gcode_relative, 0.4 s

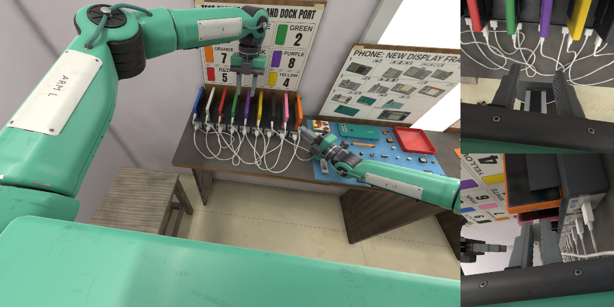R 677 -209 82, 71 70 0, 1 -1 -100, 11. L 709 32 221, -17 1 -99, -10 -99 1, 40. Base. Camera 129 8 630, 58 8 -81, 14 -99 0

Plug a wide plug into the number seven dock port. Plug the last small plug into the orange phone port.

T1 G91 G1 X2.8 Y0.2 Z0.3 A0.3 B0.1 C0.0 S0.0
